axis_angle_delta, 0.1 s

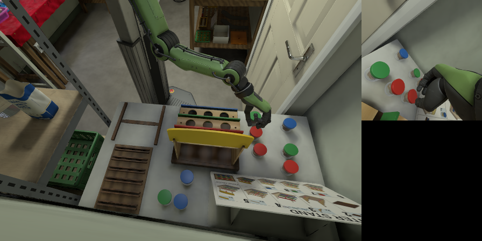R 657 -303 139, 18 -41 -89, 97 24 8, 15, tips 15 32 124, 24 62 125, 6 61 125, -10 41 66. Base. Camera 599 -722 741, -29 43 -85, 88 48 -6

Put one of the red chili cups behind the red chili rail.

position: 1.5 1.8 -3.3; rotation: -0.54 0.00 0.84 9.2; gripper: 1.5; thumb: 0.0 0.0 0.0; ring: 0.0 0.0 0.0
base: 0.0 0.0 0.0
